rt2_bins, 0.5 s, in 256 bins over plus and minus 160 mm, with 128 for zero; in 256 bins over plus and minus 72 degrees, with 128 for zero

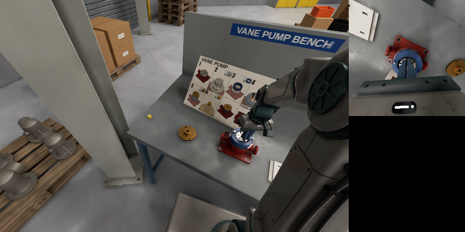R 451 2 978, 0 0 -100, -35 94 0, 3. Base. Camera -1 176 1515, 64 22 -74, 32 -95 0

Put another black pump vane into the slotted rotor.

0 127 128 118 128 128 128 255 128 128 128
